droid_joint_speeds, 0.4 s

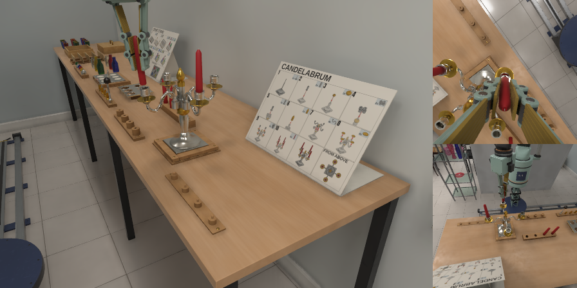R joints 25 33 112 3 33 107, 678 -295 315, 4 1 -100, -72 69 -3, 18. Torso joints 220. Base. Camera 420 -1202 507, 43 78 -45, 87 -49 -2

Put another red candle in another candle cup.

[0.00, 0.03, 0.01, 0.00, -0.04, 0.00, 1.00, 0.000, 0.000, 0.000, 0.000]
